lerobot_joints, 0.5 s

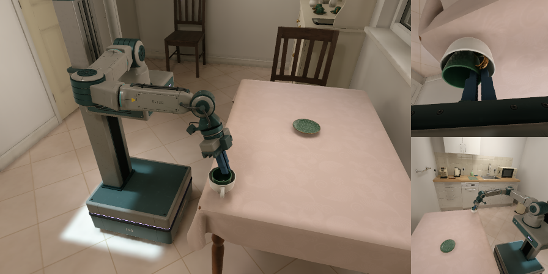R joints 86 87 86 96 -101 67 30, 556 -389 77, 36 -16 -92, 30 95 -5, 5. Torso joints 485. Camera 654 -1029 667, -20 79 -58, 97 24 -1
{"j1.pos": 85.8, "j2.pos": 86.7, "j3.pos": 86.3, "j4.pos": 96.0, "j5.pos": -101.0, "j6.pos": 67.0, "j7.pos": 30.0, "grip.pos": 4, "t1.pos": 484.9}

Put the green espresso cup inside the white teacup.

{"j1.pos": 85.8, "j2.pos": 87.0, "j3.pos": 85.6, "j4.pos": 96.0, "j5.pos": -101.5, "j6.pos": 66.5, "j7.pos": 30.2, "grip.pos": 4, "t1.pos": 484.9}
